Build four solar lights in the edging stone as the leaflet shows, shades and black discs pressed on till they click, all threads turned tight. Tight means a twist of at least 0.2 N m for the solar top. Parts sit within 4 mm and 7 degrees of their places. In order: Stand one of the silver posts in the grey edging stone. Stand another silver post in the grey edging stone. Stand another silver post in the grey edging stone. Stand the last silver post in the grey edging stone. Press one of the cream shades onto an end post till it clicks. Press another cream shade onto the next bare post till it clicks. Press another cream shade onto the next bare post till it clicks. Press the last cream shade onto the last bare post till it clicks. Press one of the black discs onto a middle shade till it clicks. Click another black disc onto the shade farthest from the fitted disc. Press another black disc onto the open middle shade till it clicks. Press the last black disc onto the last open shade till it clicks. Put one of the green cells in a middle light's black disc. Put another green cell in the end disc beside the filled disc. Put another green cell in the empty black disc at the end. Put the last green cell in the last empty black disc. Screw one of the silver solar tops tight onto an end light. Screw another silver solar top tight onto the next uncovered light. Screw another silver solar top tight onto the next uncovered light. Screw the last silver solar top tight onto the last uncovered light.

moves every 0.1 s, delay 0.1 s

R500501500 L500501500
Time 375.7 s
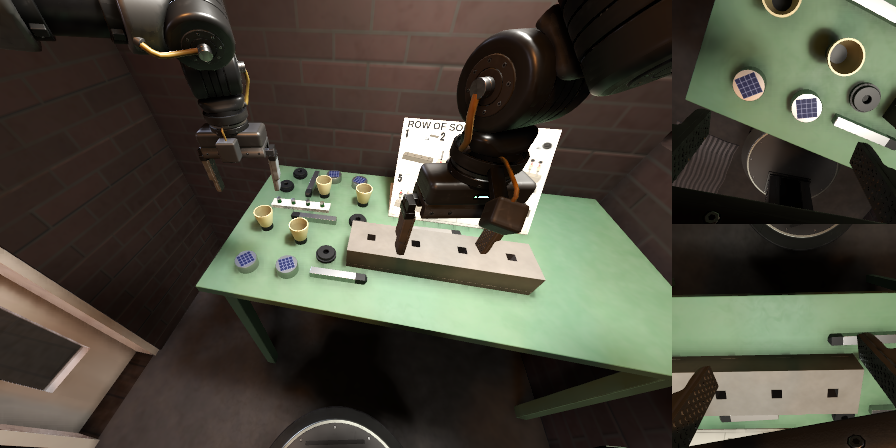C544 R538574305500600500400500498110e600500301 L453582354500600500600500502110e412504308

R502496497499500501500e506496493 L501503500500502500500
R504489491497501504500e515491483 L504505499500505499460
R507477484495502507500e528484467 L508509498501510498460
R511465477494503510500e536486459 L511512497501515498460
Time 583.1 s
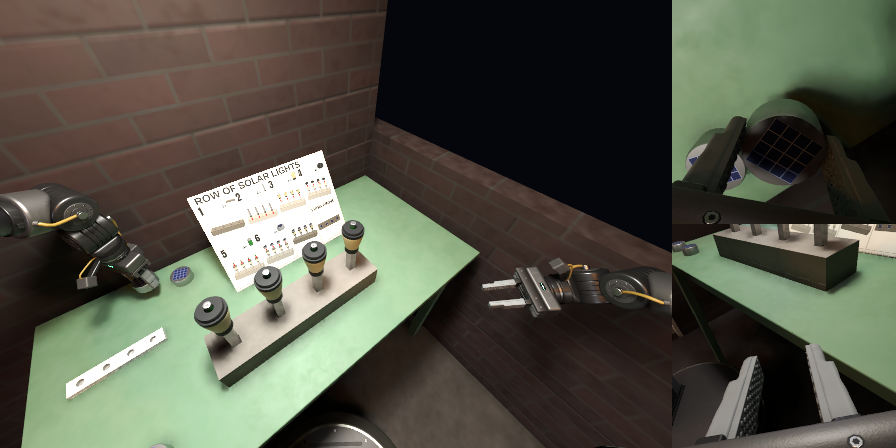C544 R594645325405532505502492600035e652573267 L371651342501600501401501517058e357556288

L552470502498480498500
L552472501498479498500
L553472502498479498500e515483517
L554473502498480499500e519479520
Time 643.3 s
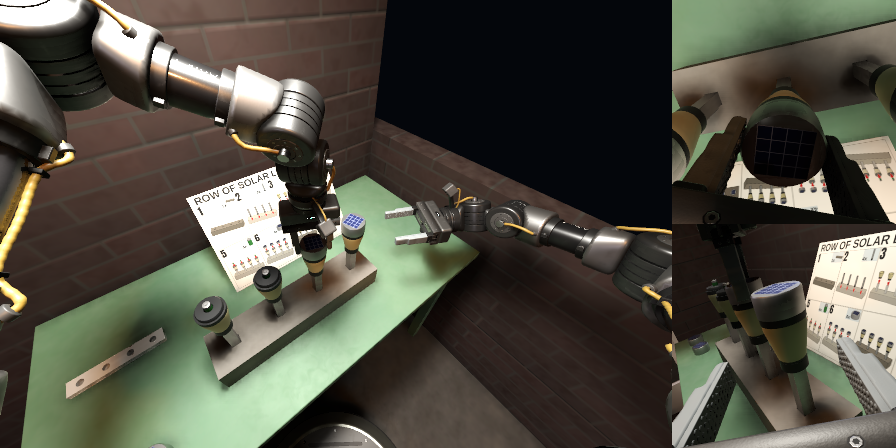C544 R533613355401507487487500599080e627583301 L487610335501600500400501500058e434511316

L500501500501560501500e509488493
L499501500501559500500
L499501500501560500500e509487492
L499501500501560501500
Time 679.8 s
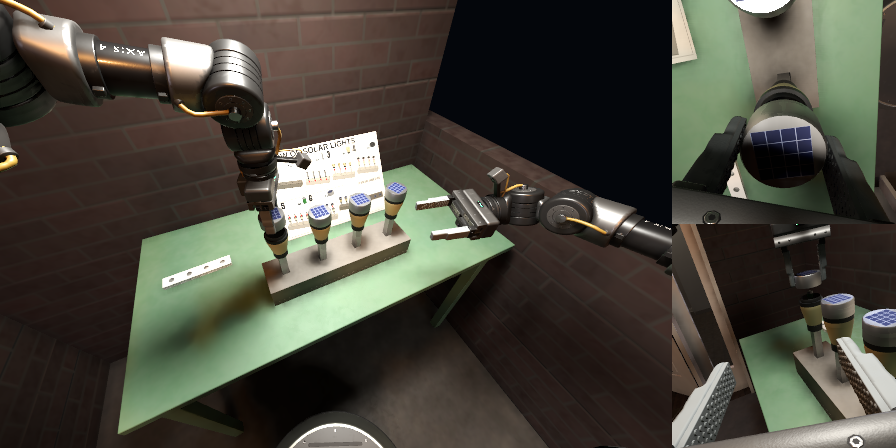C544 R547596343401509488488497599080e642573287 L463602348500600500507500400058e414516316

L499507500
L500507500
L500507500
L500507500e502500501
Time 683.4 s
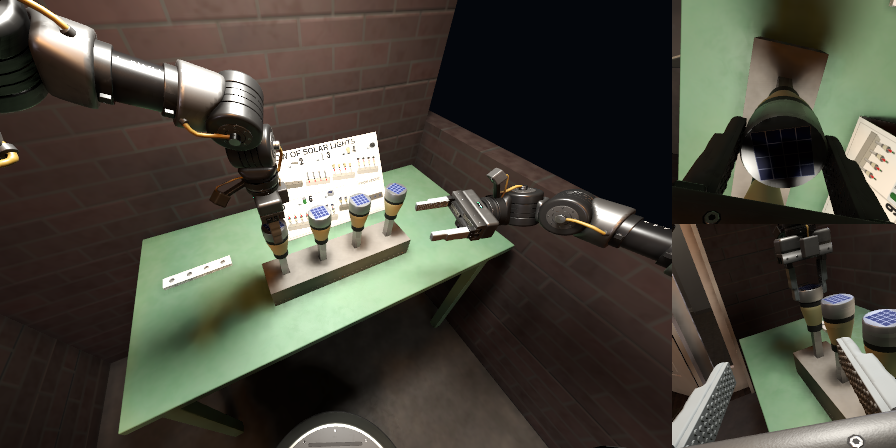C544 R547596343401509488488497599080e642573287 L463610348500600500478500598058e418512314

L500502500501560500500
L500502500501559500500
L500502500501559500500
L501502500500559500500
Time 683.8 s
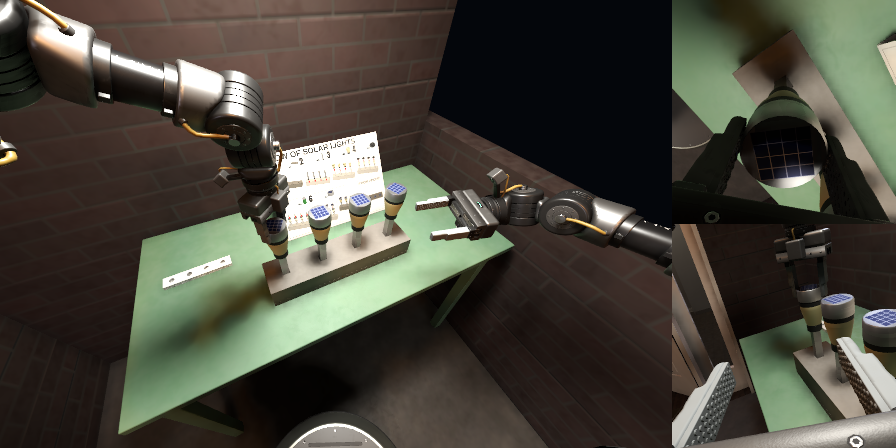C544 R547596343401509488488497599080e642573287 L463610348500600501556499583058e419510314

L500502501500554500500
L500502501500536500500
L500501500
hold
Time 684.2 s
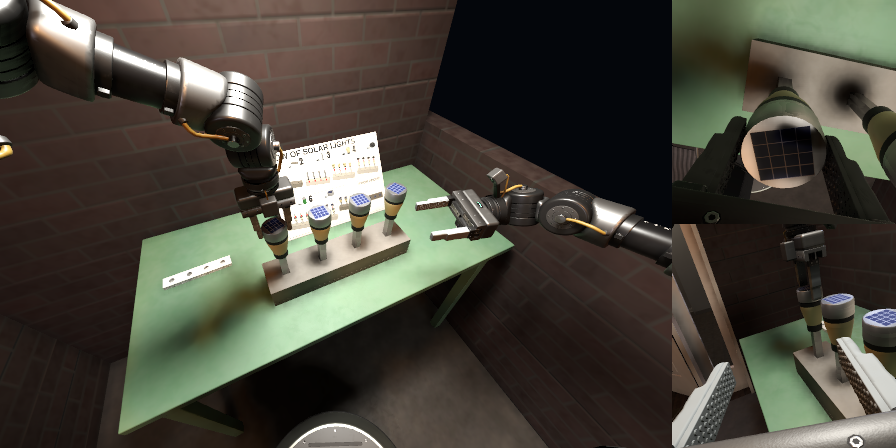C544 R547596343401509488488497599080e642573287 L463610348500600500594500535058e421508313

L500501500500500499500
hold
hold
hold
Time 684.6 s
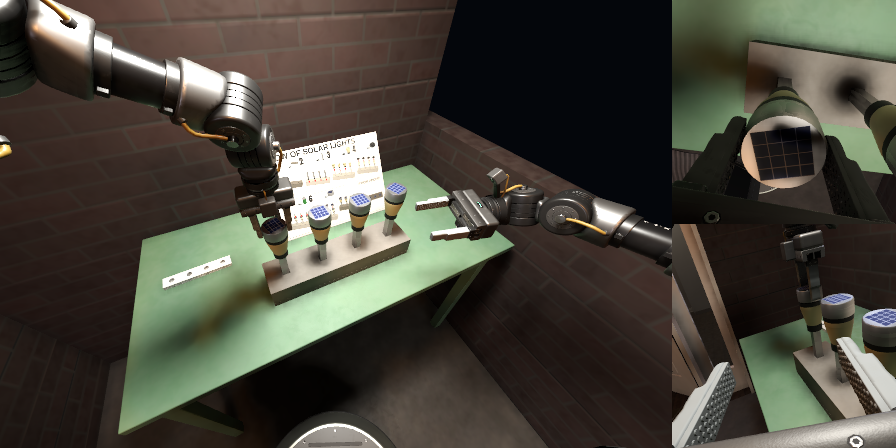C544 R547596343401509488488497599080e642573287 L463610348501600500594499534058e421508313

L500502500500500500512
hold
hold
hold
L500501499500488499500
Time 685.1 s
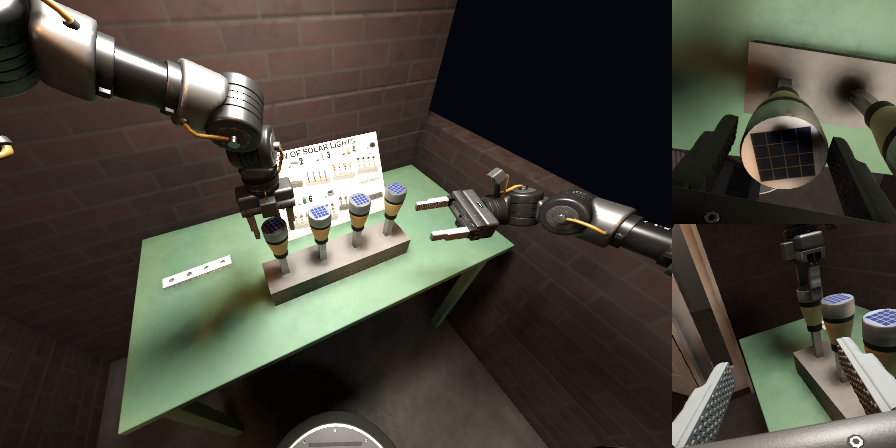C544 R547596343401509488488497599080e642573287 L463610348500600500594500534070e421508313

L500500499500468499500
L500501500500451500500
L500501501500444500500
L500501501500443500500
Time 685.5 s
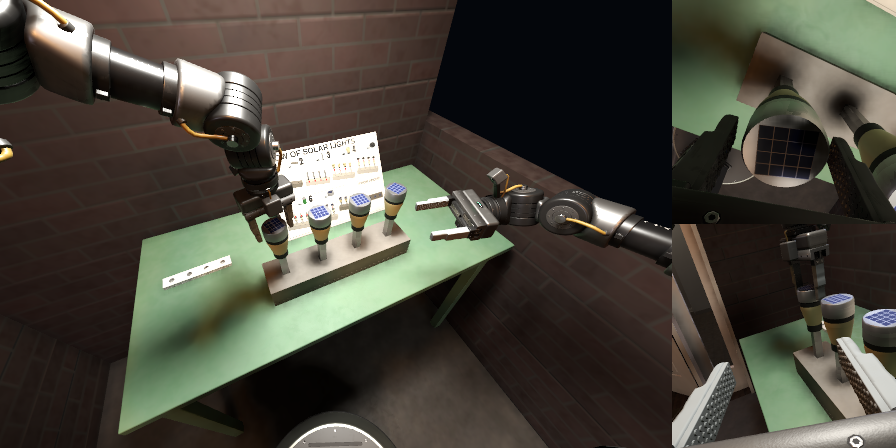C544 R547596343401509488488497599080e642573287 L463610348501600501568499573070e418511314

L500501500500443500500
L500501499500443500500
L500501499500444499500e495508503
L500501500500444499500
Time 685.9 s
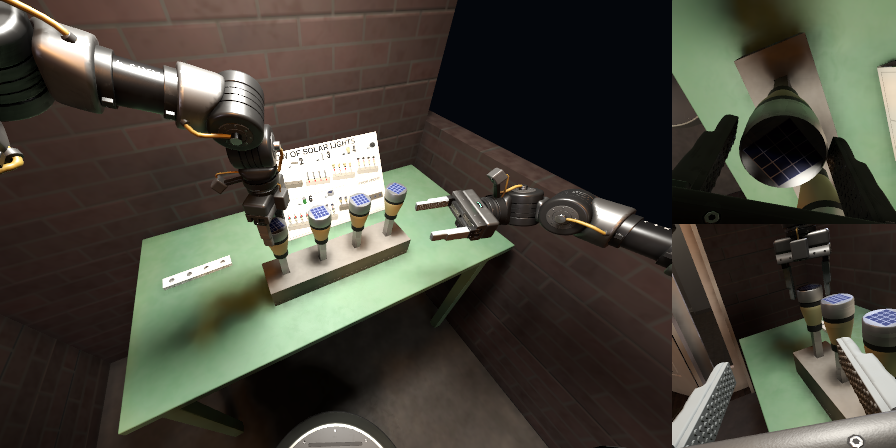C544 R547596343401509488488497599080e642573287 L463610348501600501487499599070e415515316

L499501500500444500500
L500501500500443500500
L500501500500443500500
L500502500499443500500e497508503
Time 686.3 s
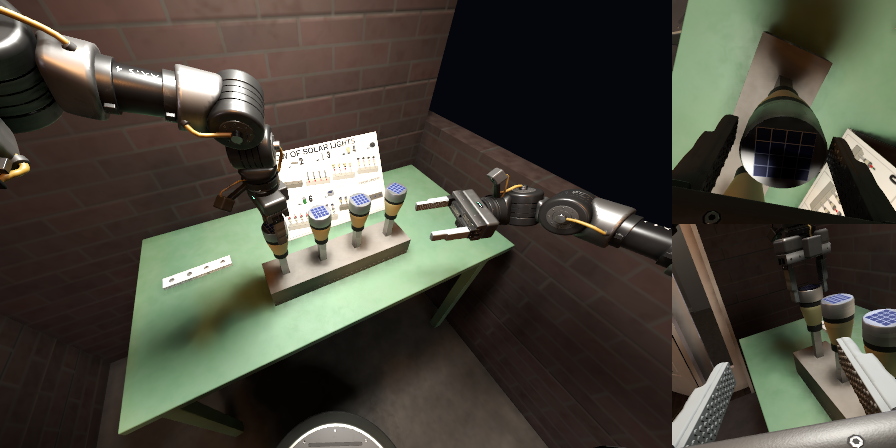C544 R547596343401509488488497599080e642573287 L463610348500600501428499569070e414519317

L500501500499443500500
L500501500500444500500
L500501499500444500500e498504501
L500501500500444500500e500497499
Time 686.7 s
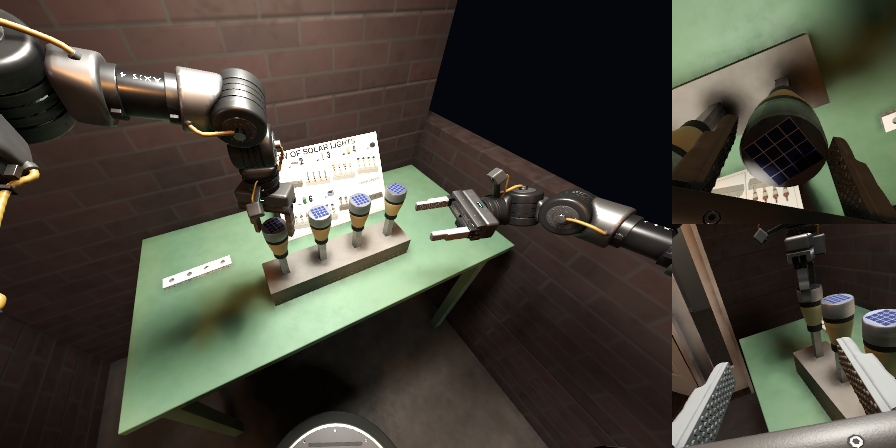C544 R547596343401509488488497599080e642573287 L463610348500600500401500488070e413522318

L500501500500444500500
L500501500500444500500e501497499
L500501499500443500500e500498499
L500501500500443500500
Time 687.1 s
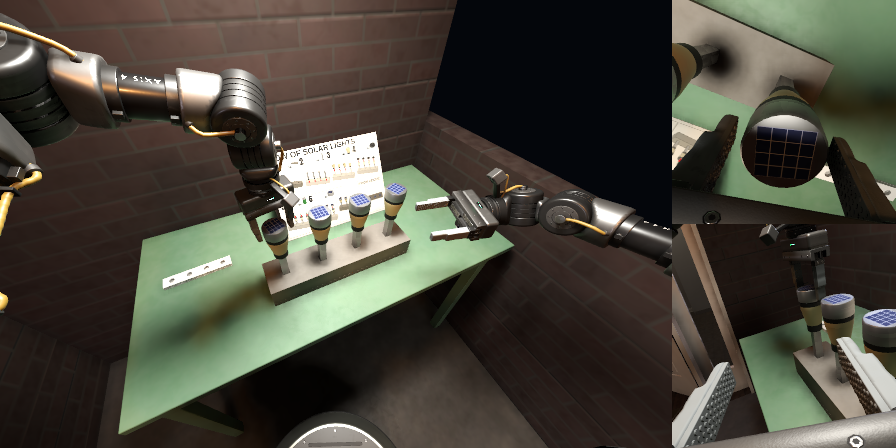C544 R547596343401509488488497599080e642573287 L463610348500600500438500422070e413521318

L500501500500444499500e499501500
L499501500500444499500e500498499
L499500499499443500500
L500501499499443500500e500500500
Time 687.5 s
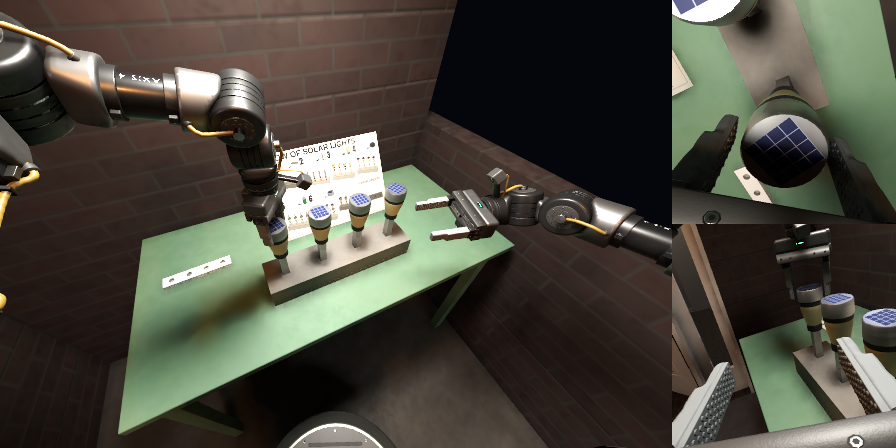C544 R547596343401509488488497599080e642573287 L463610348500600500501500400070e413522318

L500502500500443500500e500498499
L500501500500444500500
L501500500500443499500e499499499
L500501500500453499493e500496498
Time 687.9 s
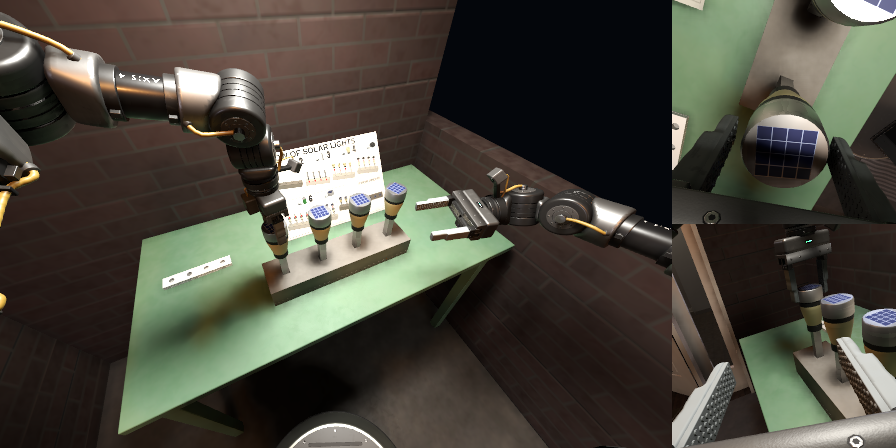C544 R547596343401509488488497599080e642573287 L463610348500600500571500429070e412522318

L500501500500472500500
L500501499500490500493
L500501500500498500493
hold
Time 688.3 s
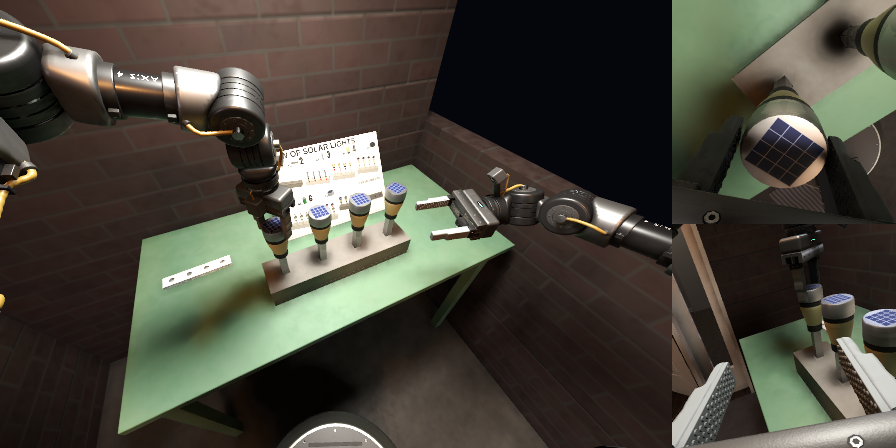C544 R547596343401509488488497599080e642573287 L463610348501600500591499458059e412521318

L499501500500500500493
hold
L500501500500500500493
hold
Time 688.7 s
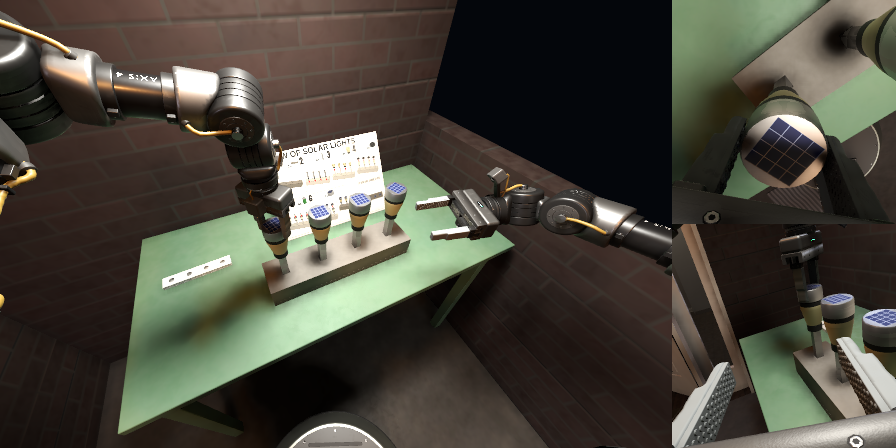C544 R547596343401509488488497599080e642573287 L463610348501600500591499458058e412521318

hold
L500501500500523500500
L500501500500546500500
L500501500500559500500e506489497
L500501500501561501500
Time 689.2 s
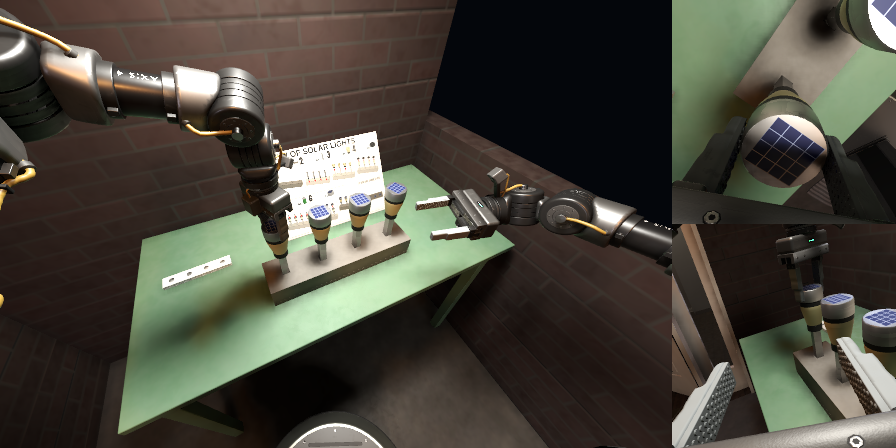C544 R547596343401509488488497599080e642573287 L463610348501600500552499414058e414520317

L500501500501560500500
L499501500501561500500e506488495
L499501500501561500500
L500501500501560501500
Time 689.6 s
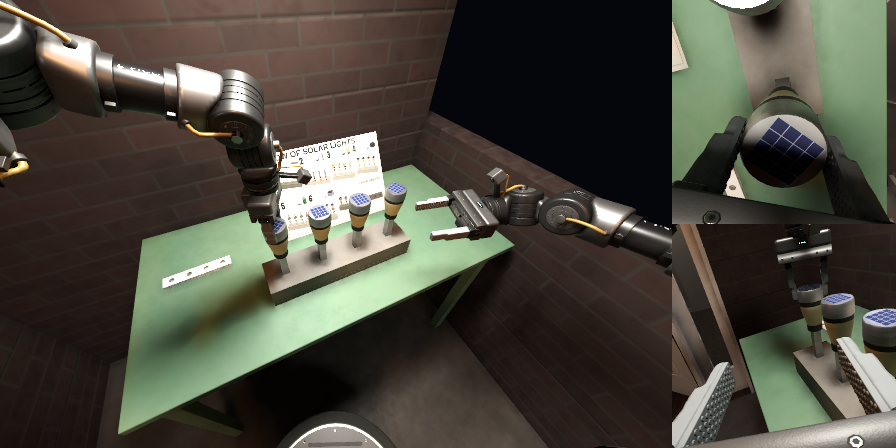C544 R547596343401509488488497599080e642573287 L463610348501600500481500402058e416515316

L500501500501559501500e508488496
L500501500501560500500e504492497
L499501500501561500500
L500501500501561500500e500498499
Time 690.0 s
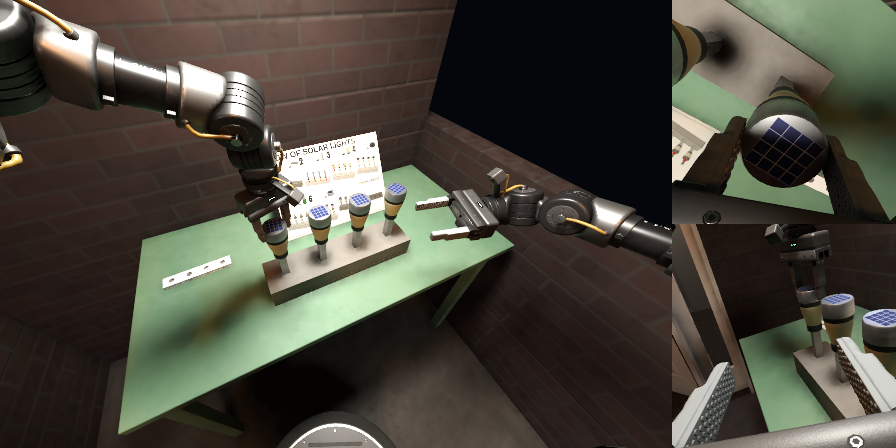C544 R547596343401509488488497599080e642573287 L463610348500600500410500457058e418512315

L500501500501560500500e497501500
L500501501501560500500
L500501501501560500500e498501500
L500501500501561500500
